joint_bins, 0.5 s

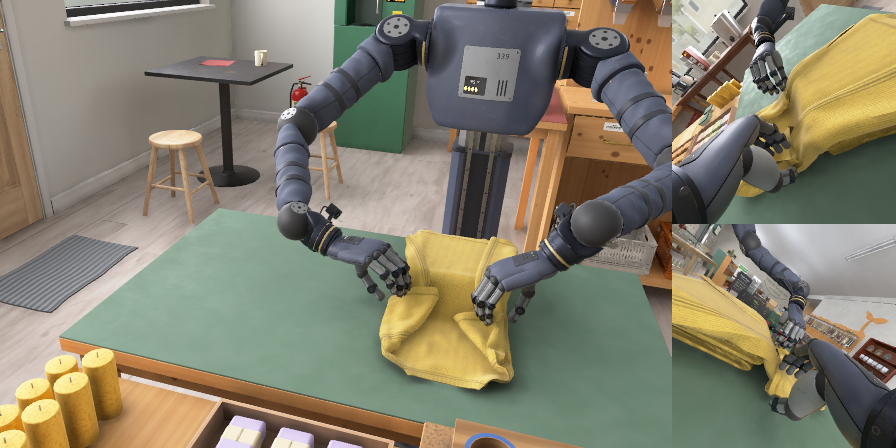R joints 49 35 -67 62 142 -54 -98, 575 -90 39, 8 57 -82, 11 81 57, 40, tips 15 19 124, 21 74 126, 4 75 125, -12 75 121, -28 77 110. L joints 56 32 -65 72 92 -59 -53, 588 106 45, 1 -5 -100, -20 98 -5, 30, tips 15 -25 125, 21 -69 126, 4 -70 125, -13 -70 122, -28 -72 109. Torso joints 696. Base. Camera 1445 77 583, -86 -28 -43, -32 95 3

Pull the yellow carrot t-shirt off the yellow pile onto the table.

127 126 128 126 127 128 127 106 128 128 128 128 128 128 128 128 128 128 128 128 128 128 128 127 127 128 127 128 129 127 79 128 128 128 128 128 128 128 128 128 128 128 128 128 128 128 128 128 128 128
